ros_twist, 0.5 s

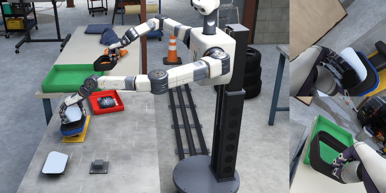R 555 -375 191, 14 -8 -99, 88 -46 16, 0, tips 15 41 124, 25 52 126, 6 53 125, -10 43 56, -22 42 51. L 821 165 115, 8 0 -100, -98 20 -8, 94, tips 15 10 124, 21 -99 125, 4 -98 125, -12 -99 122, -28 -94 108. Base. Camera 714 1704 975, -15 -88 -45, -98 18 -2

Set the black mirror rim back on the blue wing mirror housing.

right_twist: {linear: {x: 0.000, y: 0.000, z: 0.000}, angular: {x: 0.00, y: 0.00, z: 0.00}}
right_gripper: {position: 0.000}
right_thumb: {thumb_x: 0.000, thumb_y: 0.000, thumb_z: 0.000}
right_index: {index_x: 0.000, index_y: 0.000, index_z: 0.000}
right_middle: {middle_x: 0.000, middle_y: 0.000, middle_z: 0.000}
right_ring: {ring_x: 0.000, ring_y: 0.000, ring_z: 0.000}
right_little: {little_x: 0.000, little_y: 0.000, little_z: 0.000}
left_twist: {linear: {x: 0.001, y: -0.001, z: -0.026}, angular: {x: 0.01, y: 0.00, z: 0.00}}
left_gripper: {position: 0.079}
left_thumb: {thumb_x: 0.000, thumb_y: 0.000, thumb_z: 0.000}
left_index: {index_x: 0.000, index_y: 0.000, index_z: 0.000}
left_middle: {middle_x: 0.000, middle_y: 0.000, middle_z: 0.000}
left_ring: {ring_x: 0.000, ring_y: 0.000, ring_z: 0.000}
left_little: {little_x: 0.000, little_y: 0.000, little_z: 0.000}
cmd_vel: {linear: {x: 0.000, y: 0.000}, angular: {z: 0.000}}
